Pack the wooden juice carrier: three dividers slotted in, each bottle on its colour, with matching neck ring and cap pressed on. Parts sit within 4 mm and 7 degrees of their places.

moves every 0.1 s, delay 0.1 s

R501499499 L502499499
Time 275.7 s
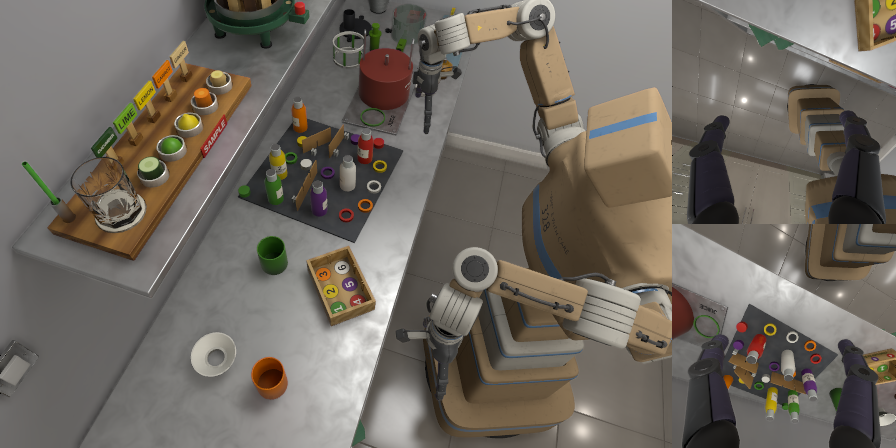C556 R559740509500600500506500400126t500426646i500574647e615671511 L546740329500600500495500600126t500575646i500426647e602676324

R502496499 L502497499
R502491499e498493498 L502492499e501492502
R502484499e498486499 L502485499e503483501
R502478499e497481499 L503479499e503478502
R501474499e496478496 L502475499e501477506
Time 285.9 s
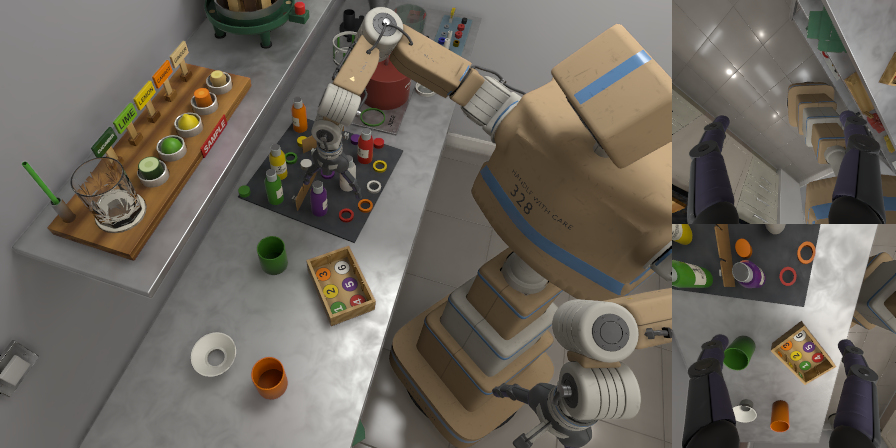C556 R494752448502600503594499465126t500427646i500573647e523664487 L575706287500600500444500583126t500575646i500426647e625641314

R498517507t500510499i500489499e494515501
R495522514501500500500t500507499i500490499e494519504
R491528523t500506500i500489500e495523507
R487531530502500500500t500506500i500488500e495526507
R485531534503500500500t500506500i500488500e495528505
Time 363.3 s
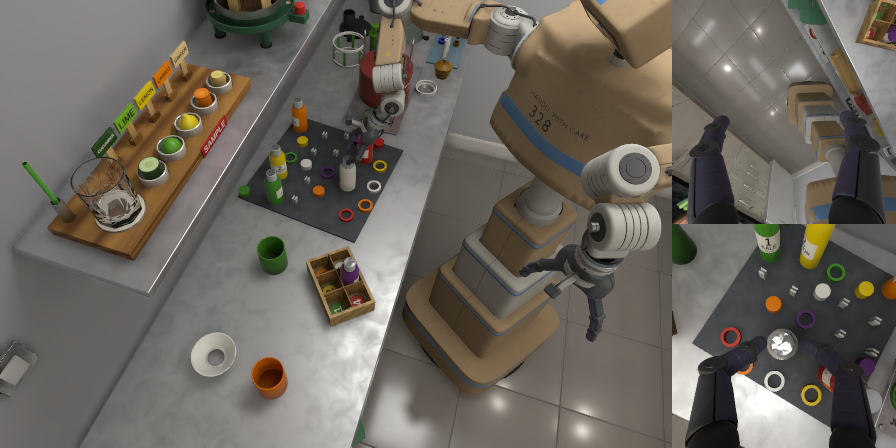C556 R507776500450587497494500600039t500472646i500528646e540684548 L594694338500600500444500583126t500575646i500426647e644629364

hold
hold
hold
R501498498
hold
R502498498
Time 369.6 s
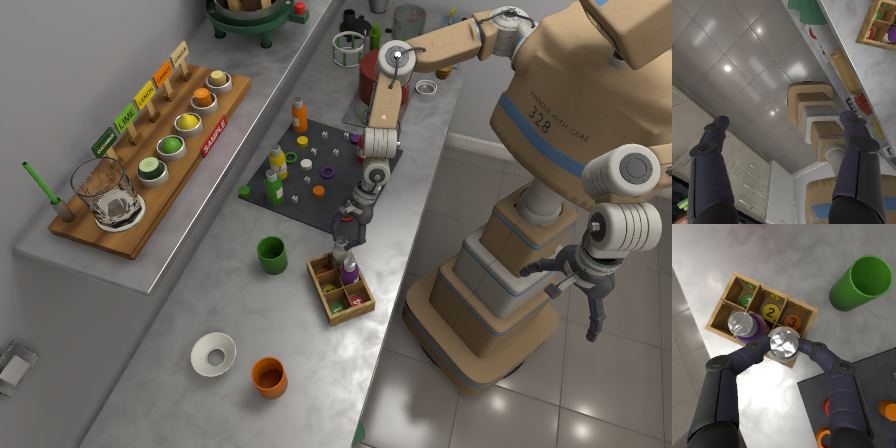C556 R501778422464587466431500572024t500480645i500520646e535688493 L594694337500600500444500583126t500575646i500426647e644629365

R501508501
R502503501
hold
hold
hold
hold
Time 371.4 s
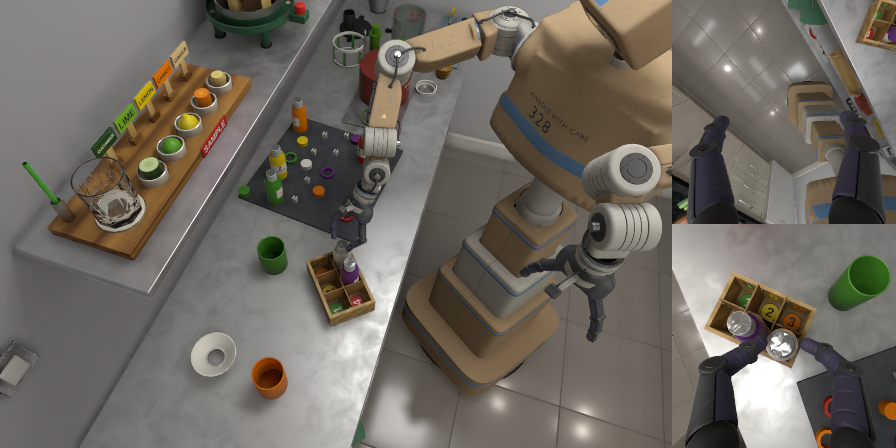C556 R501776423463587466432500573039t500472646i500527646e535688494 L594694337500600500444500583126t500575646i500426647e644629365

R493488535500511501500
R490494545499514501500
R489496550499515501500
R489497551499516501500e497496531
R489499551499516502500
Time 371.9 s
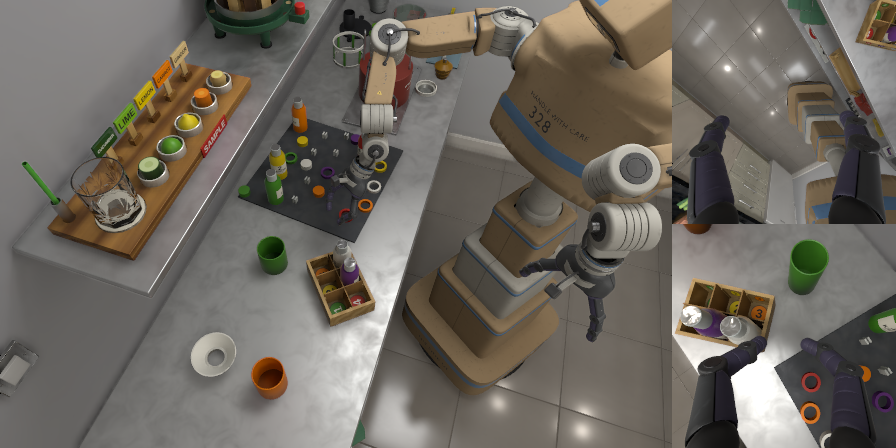C556 R496772444455586474450500586039t500472646i500528646e532684509 L594694338500600500444500583126t500575646i500426647e644629365

R489500551500516502500
R489500552500517502500
R489499550500516502500
R489499550500516502500
R489499550500516502500
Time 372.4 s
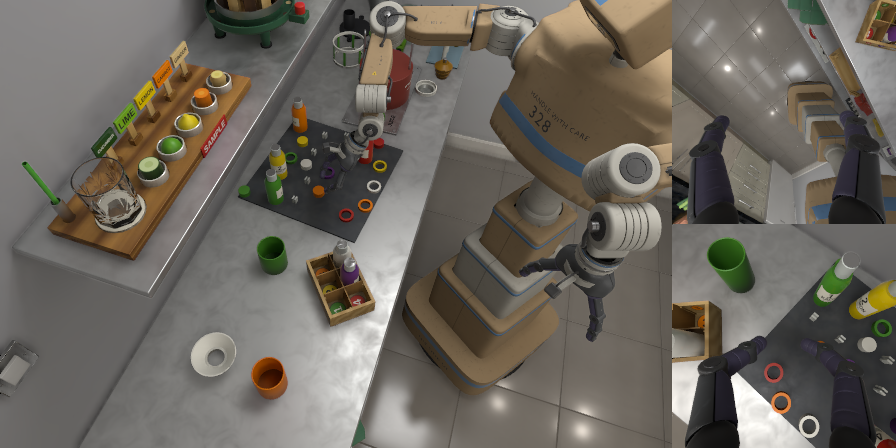C556 R488772475446583489481500598039t500472646i500528646e533684530 L594694338500600500444500583126t500575646i500426647e644629365

R489499550500516502500
R489499551500517502500
R488498550501517502500
R488498551501516502500
R489499551501516502500e505498516
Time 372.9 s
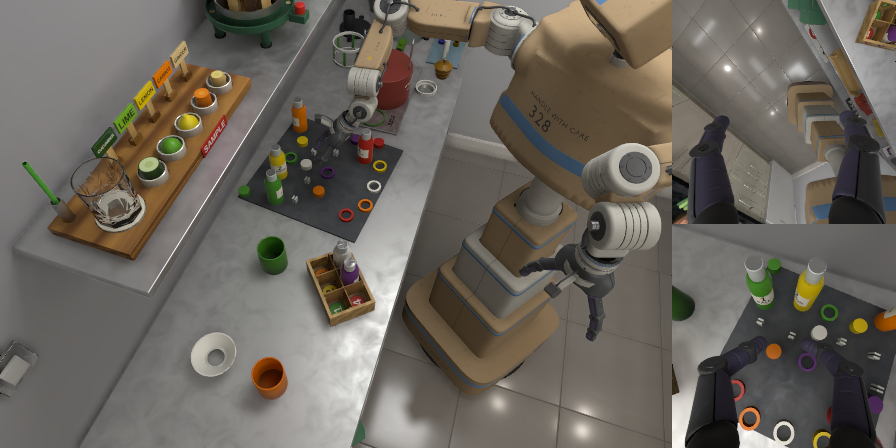C556 R481772501442582505509500600039t500472646i500528646e536684540 L594694338500600500444500583126t500575646i500426647e644629365

R489499550500516502500
R488498550501517502500
R489499549501516502500
R488498550501516502500
R488498550501516502500
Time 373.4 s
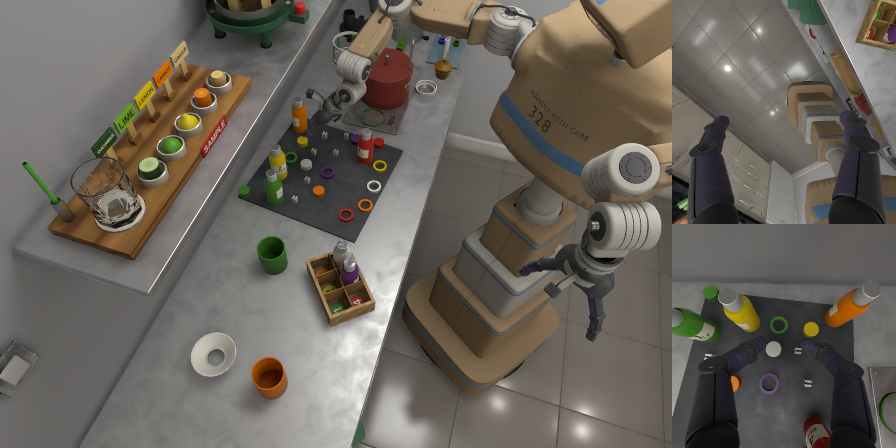C556 R474773529444580523539500592039t500472646i500528646e540684549 L594694338500600500444500583126t500575646i500426647e644629365

R489499550501517502500
R489499549501516502500
R488499549502516502500
R489500546502515502500
R491500540502513502500
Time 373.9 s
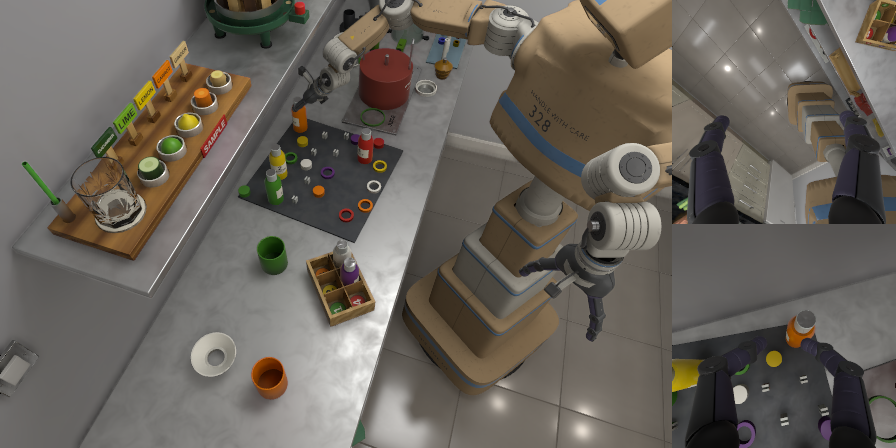C556 R467773557452578541565500576039t500472646i500528646e541686551 L594694338500600500444500583126t500575646i500426647e644629365

R495503527501509501500
R498505513
R501503504
R502500501
hold
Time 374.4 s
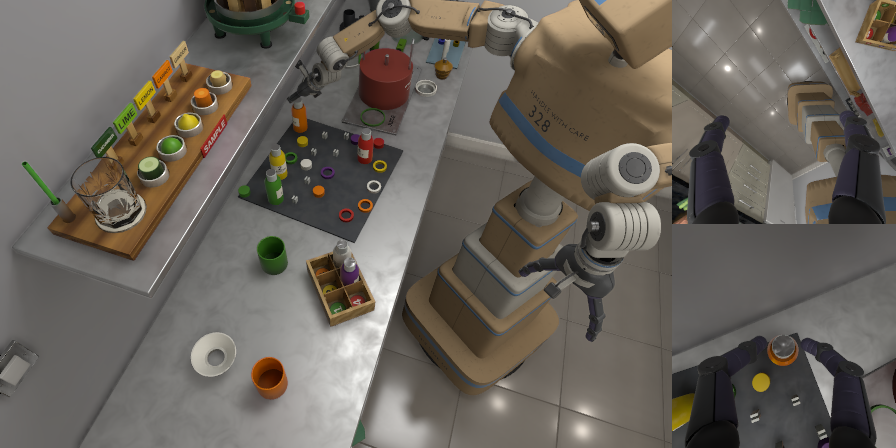C556 R465776568456577546572500569039t500472646i500528646e540689547 L594694338500600500444500583126t500575646i500426647e644629365

R502498499
R502499499
R502505499500501500500
R502511500
R502513500
R502512500
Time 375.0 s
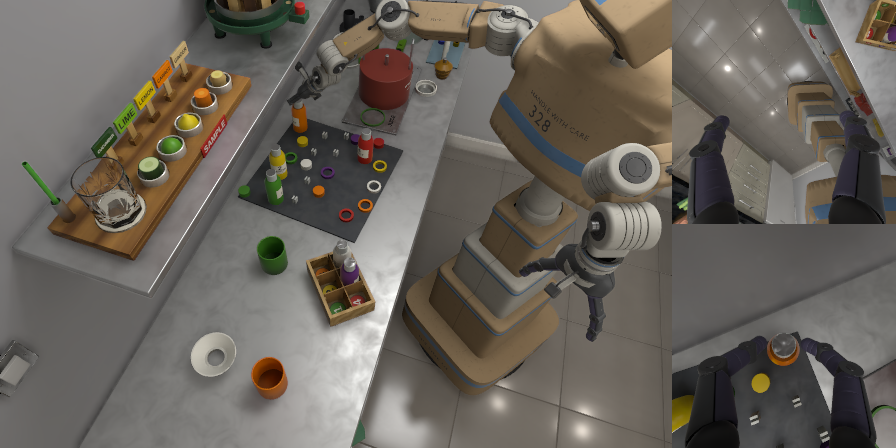C556 R465779567456577547573500568039t500472646i500528646e539692545 L594694338500600500443500583126t500575646i500426647e644629365

R502507499
hold
hold
Rt500504500i500496500
hold
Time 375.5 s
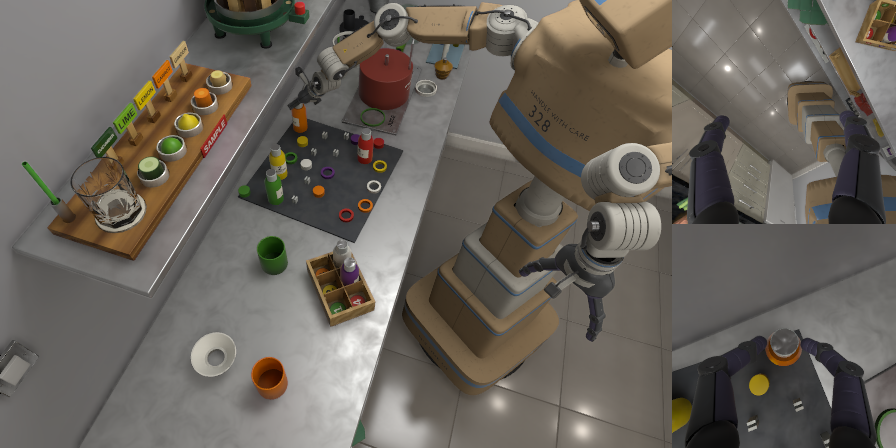C556 R465783567456577547573500568038t500472646i500527646e539694543 L594694338500600500444500583126t500575646i500426647e644629365

Rt500504500i500496500
Rt500504500i500496500
Rt500504500i500496500
Rt500504500i500496500
Rt500502499i500496499
Rt500511496i500482494
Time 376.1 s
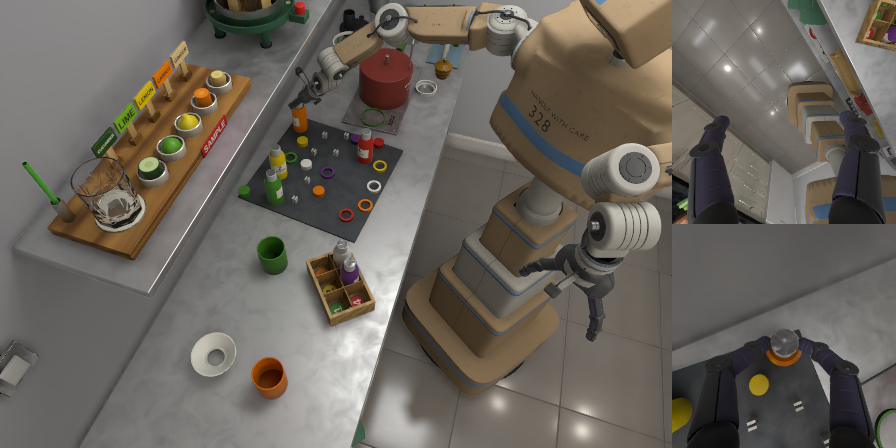C556 R465783567456577547573500568028t500478646i500522647e539694543 L594694338500600500444500583126t500575646i500426647e644629365

Rt500520491i500470486
Rt500524489i500466482
Ri500466483
R502492499t500524490
R502486499
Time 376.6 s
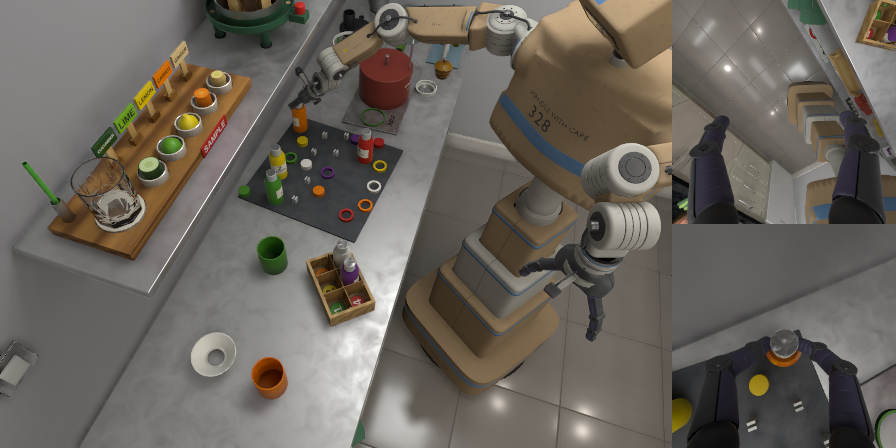C556 R465783567456577547573500568024t500480645i500520646e539694543 L594694338500600500444500583126t500575646i500426647e644629365

R502478500
R503472498
R504475487501498501500
R506484473501496500500e497489497
R507490460500494500500
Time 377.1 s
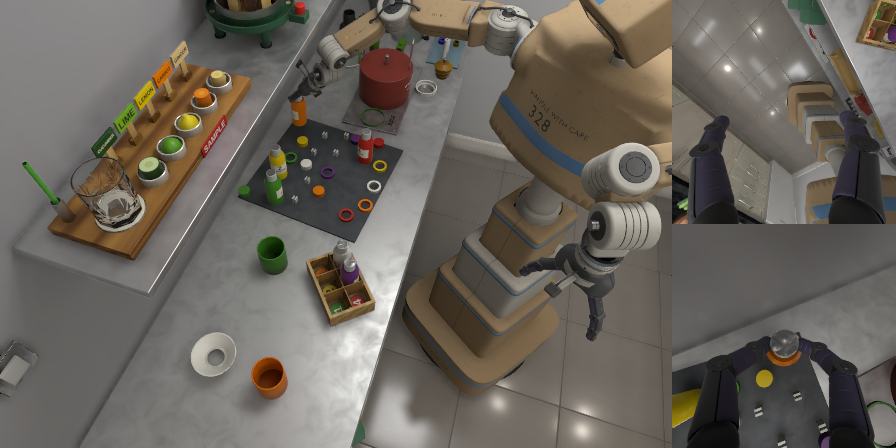C556 R466772562454576546571500571024t500480645i500520646e540687548 L594694338500600500443500583126t500575646i500426647e644629365

R508493451500492500500
R509494448500491500500
R510494446500490500500
R510494447500489500500
R509494446500487500500
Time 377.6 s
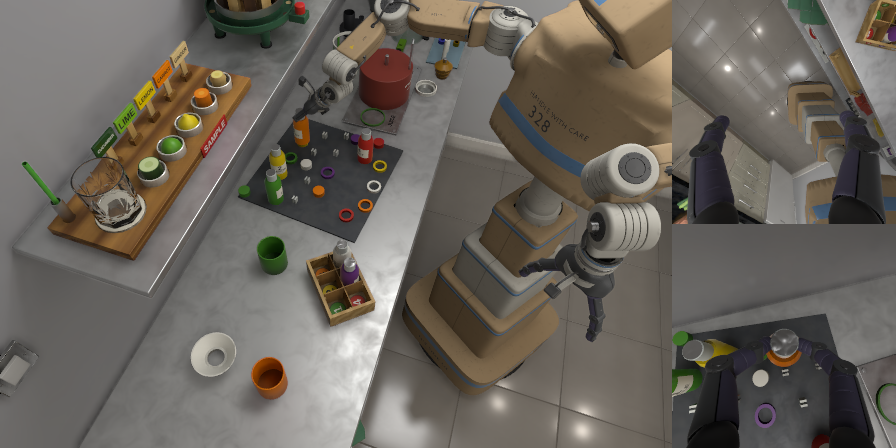C556 R469770536448576538559500581024t500480645i500520646e538685543 L594694338500600500444500583126t500575646i500426647e644629365

R509495448500487499500
R509494447500486500500
R509494448500486500500
R510494448500485500500e494496476
R510494448499485500500
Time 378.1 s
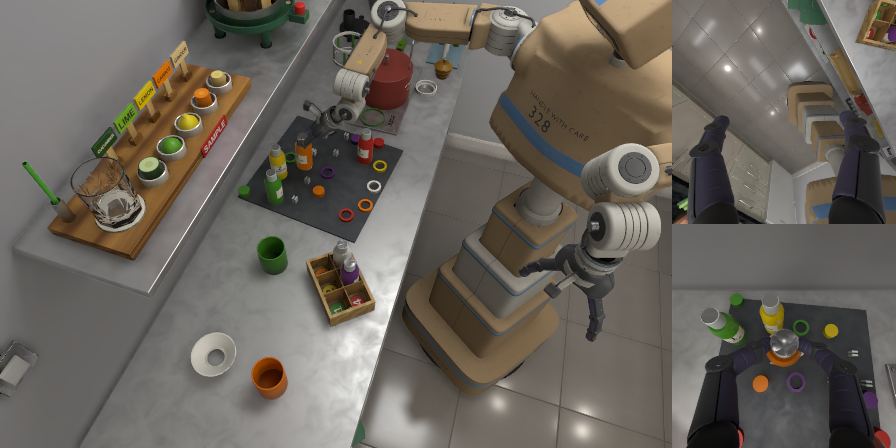C556 R473768504439576522533499594024t500480645i500520646e533684531 L594694338500600500444500583126t500575646i500426647e644629365

R509494448499485500500
R509494448500485499500
R509494448500485499500
R509494448500485500500
R509494447500485501500
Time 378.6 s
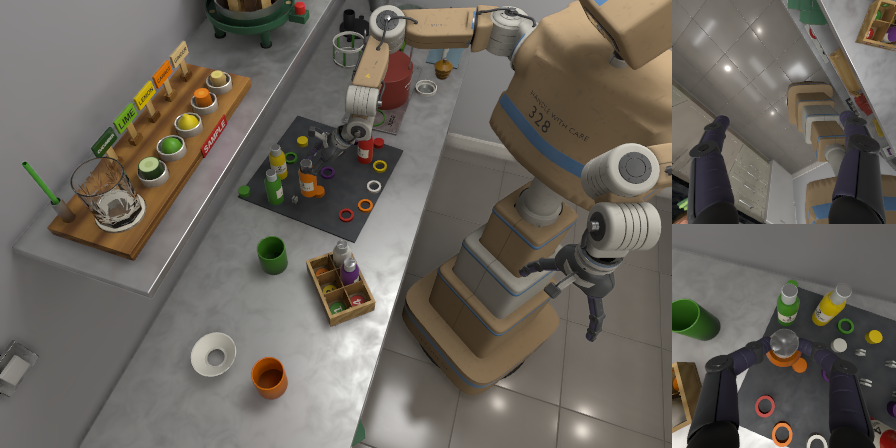C556 R477766475436577504505499600024t500480645i500520646e532683518 L594694338500600500444500583126t500575646i500426647e644629365

R509494447499486500500
R509494448499486500500
R509493447500486500500
R509493447500487500500
R509493447500488500500
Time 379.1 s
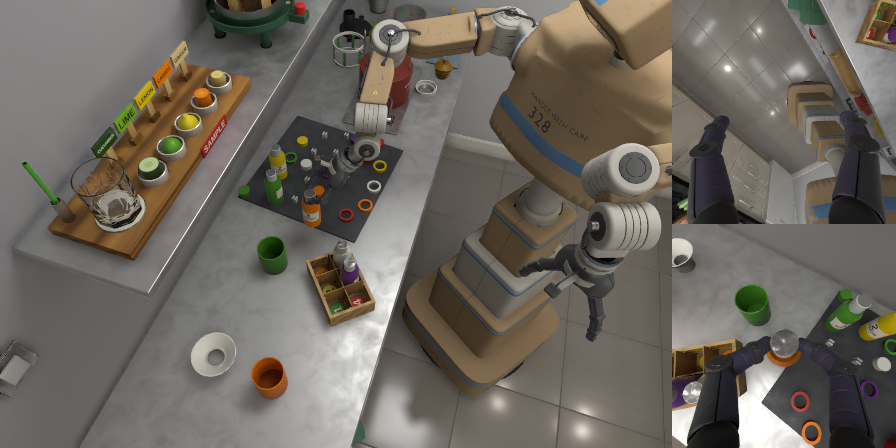C556 R480764449437577489482499598024t500480645i500520646e532683506 L594694338500600500444500583126t500575646i500426647e644629365

R509494447499489500500
R509494449499491501500
R508494455500492501500
R507495466500494500500
R505496479499497500500
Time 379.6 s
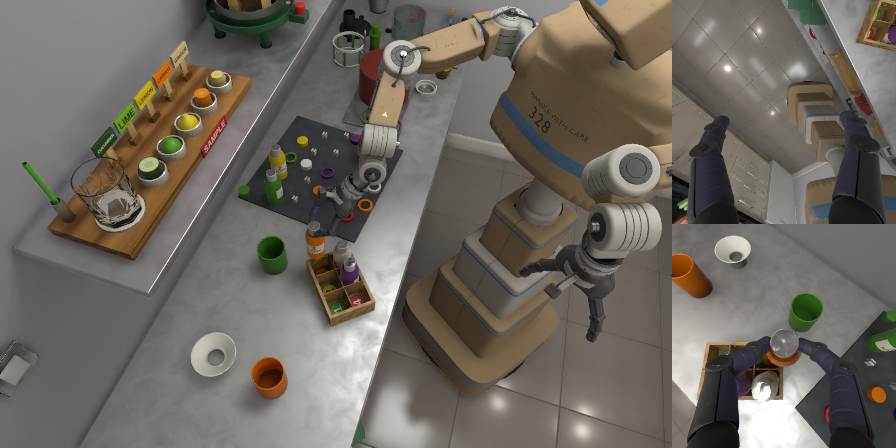C556 R484762420440577478465499594024t500480645i500520646e538684485 L594694337500600500444500583126t500575646i500426647e644629365

R503496490
hold
hold
hold
hold
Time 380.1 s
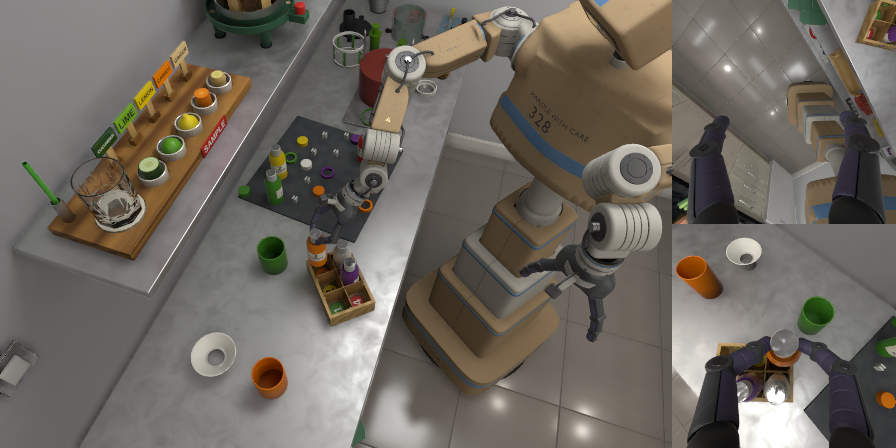C556 R484762417440577477464500593024t500480645i500520646e539684483 L594694337500600500444500583126t500575646i500426647e644629365

hold
R501498503
hold
R502498502
hold
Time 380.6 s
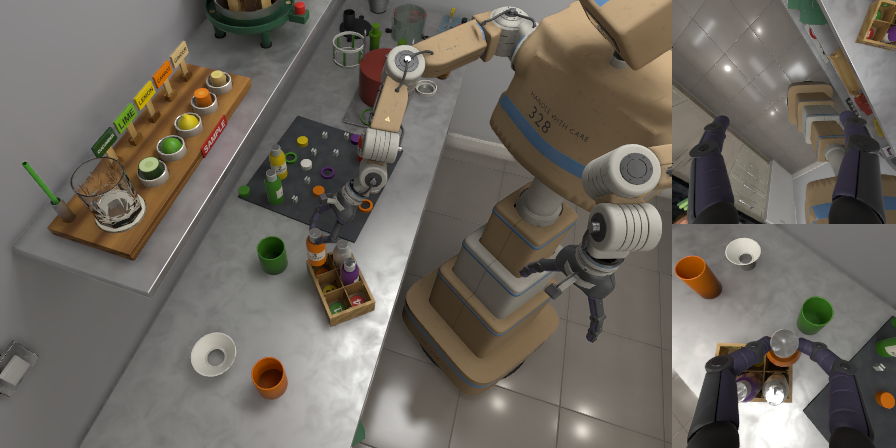C556 R484762418440577477464500593024t500480645i500520646e538684483 L594694337500600500444500583126t500575646i500426647e644629365

hold
R505500499
R509503497
R510506497
R508509499
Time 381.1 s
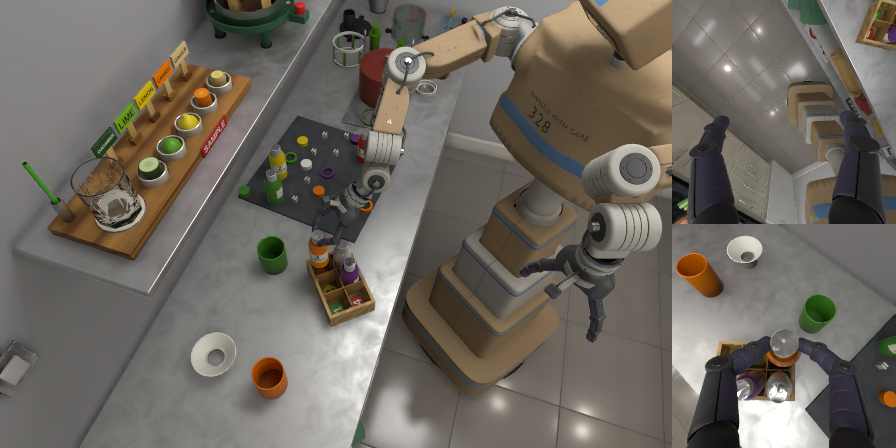C556 R486763417440577477464500593024t500480645i500520646e539685482 L594694337500600500444500583126t500575646i500426647e644629365

R505512500
R502515501
R502521501
R502525501
R501523502
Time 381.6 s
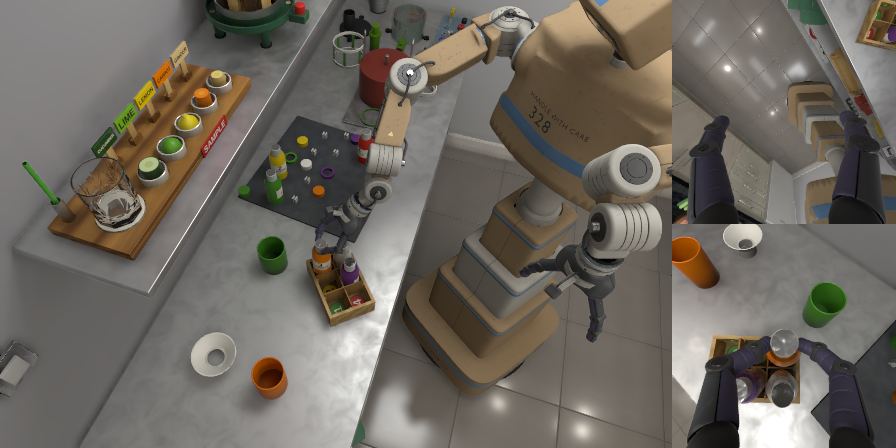C556 R487775416440577477464500593024t500480645i500520646e541693480 L594694337500600500444500583126t500575646i500426647e644629365

R502520502
R502513501
R502508501
hold
hold
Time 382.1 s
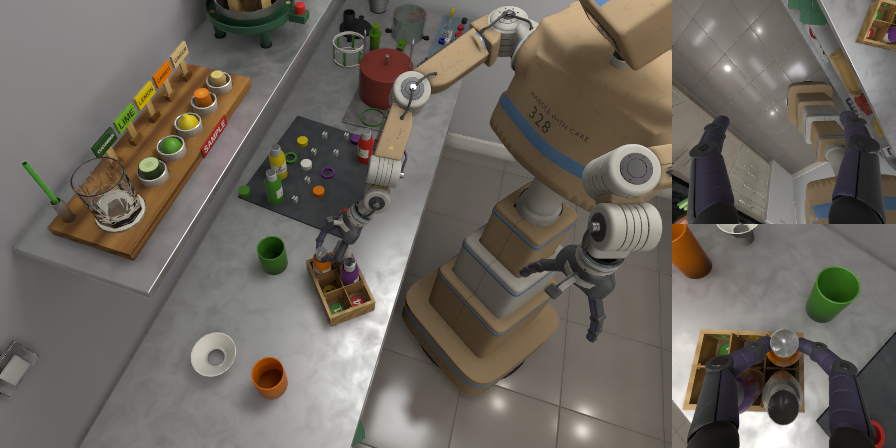C556 R487783416440577477464500593024t500480645i500520646e543698478 L594694337500600500444500583126t500575646i500426647e644629365

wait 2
R501500502t500512496i500482494
Rt500499500i500499500
Rt500498500i500502500
Rt500497500i500503500
hold
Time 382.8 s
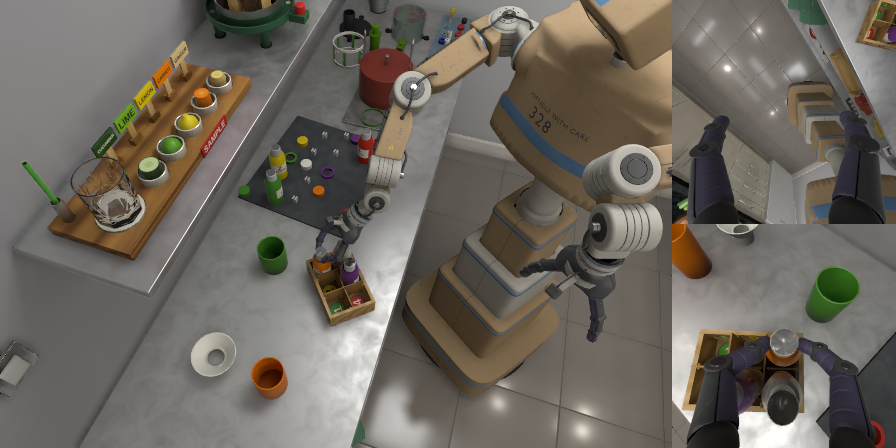C556 R487783416440577477464500593027t500478646i500522646e543698478 L594694337500600500444500583126t500575646i500426647e644629365

hold
Ri500501500
Rt500499500i500501500e501509502
R501498501t500498500i500501500e501515507
Ri500501500e501518509
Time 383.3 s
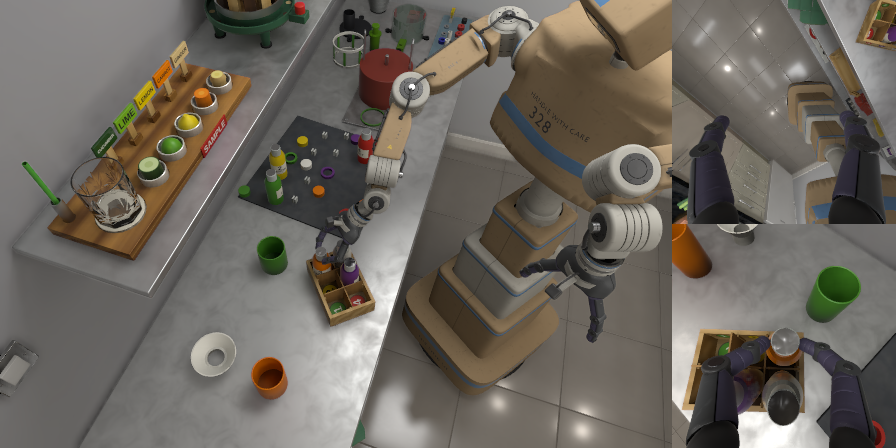C556 R488783416440577477464500593033t500475646i500524646e543701480 L594694337500600500444500583126t500575646i500426647e644629365

Re502517508
Re503517508
R502498501e504517507
Re505518506
Re506518506
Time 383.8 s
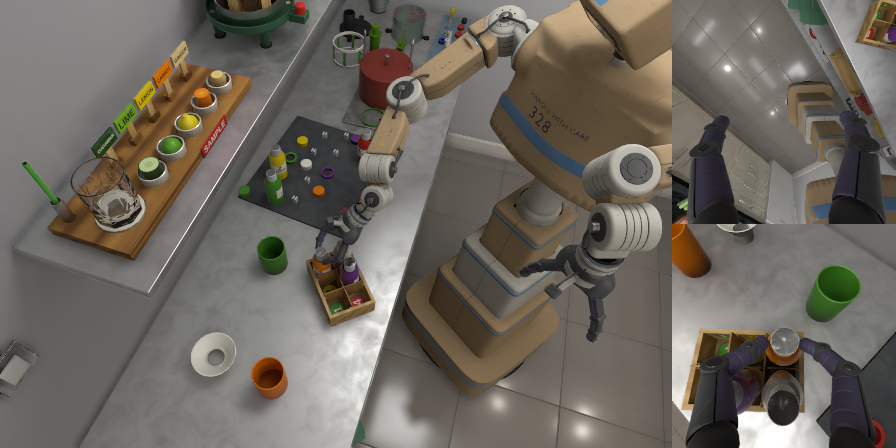C556 R488783416440577477464500593034t500474646i500525646e544710486 L594694337500600500444500583126t500575646i500426647e644629365

R501497502t500497500i500503500e506516505
R501491502e501505502
R501485501e496493500
R502479503e493488501
R504477509500501500500
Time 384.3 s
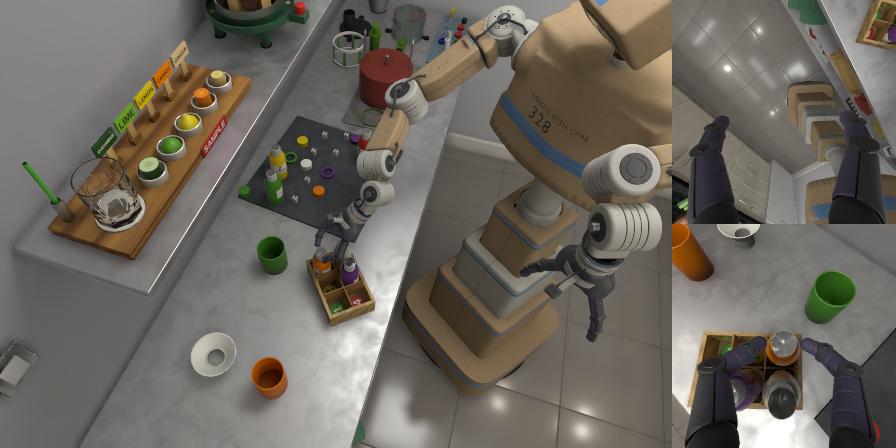C556 R487778417440577477464500593040t500471646i500528646e543712489 L594694337500600500444500583126t500575646i500426647e644629365

R508481523500503500500
R513489537500505501500
R516495547500508501500
R517498551500510501500
R517499552500511502500
